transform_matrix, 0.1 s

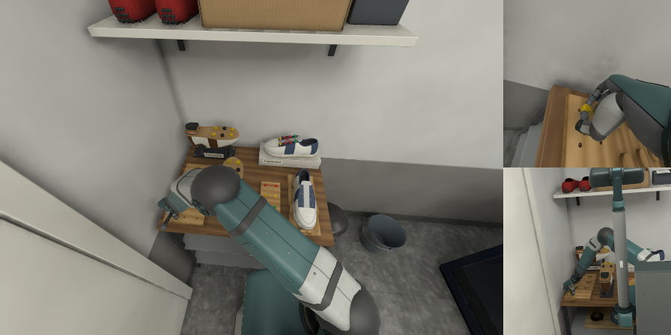R 373 568 21, 0 1 -100, 50 86 1, 6, tips 18 31 107, 18 61 108, 6 43 66. Base. Head 5 50. Camera 17 181 813, 64 6 -77, 9 -100 0
matrix: -0.865 0.502 0.004 0.373 0.502 0.865 0.005 0.568 -0.001 0.007 -1.000 0.021; gripper: 0.006; thumb: 0.018 0.031 0.107; index: 0.018 0.061 0.108; middle: 0.006 0.043 0.066
base: 0.000 0.000 0.000
head: 0.088 0.874

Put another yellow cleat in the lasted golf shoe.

matrix: -0.842 0.540 0.005 0.390 0.540 0.842 0.005 0.542 -0.002 0.006 -1.000 0.053; gripper: 0.000; thumb: 0.019 0.041 0.101; index: 0.020 0.050 0.102; middle: 0.006 0.043 0.064
head: 0.089 0.874
